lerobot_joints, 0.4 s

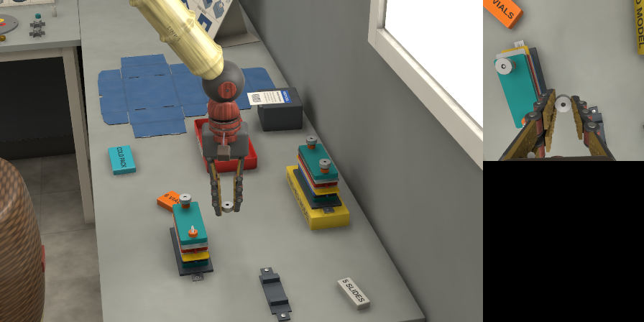R joints -1 19 37 89 0 34 -80, 591 7 129, 1 0 -100, 99 -17 1, 24. Torso joints 292. Base. Camera 361 -1373 1059, 16 84 -51, 98 -19 -1
{"j1.pos": -0.7, "j2.pos": 19.1, "j3.pos": 37.2, "j4.pos": 88.9, "j5.pos": -0.1, "j6.pos": 34.1, "j7.pos": -79.7, "grip.pos": 19, "t1.pos": 292.4, "forward.pos": 0.0, "left.pos": 0.0, "turn_left.pos": 0.0}

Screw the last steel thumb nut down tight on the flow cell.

{"j1.pos": 1.1, "j2.pos": 13.0, "j3.pos": 38.1, "j4.pos": 94.8, "j5.pos": -0.1, "j6.pos": 33.7, "j7.pos": -128.8, "grip.pos": 15, "t1.pos": 292.4, "forward.pos": 0.1, "left.pos": 0.0, "turn_left.pos": 0.0}
